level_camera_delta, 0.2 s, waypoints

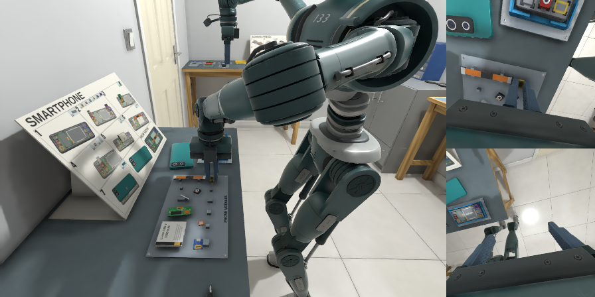R 19 149 1005, 0 100 0, 3 0 100, 110. L -32 404 532, 0 100 0, 100 0 -2, 11. Base. Camera 1280, 0 50 86, 100 0 0

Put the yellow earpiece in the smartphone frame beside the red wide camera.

L500498500500500500497
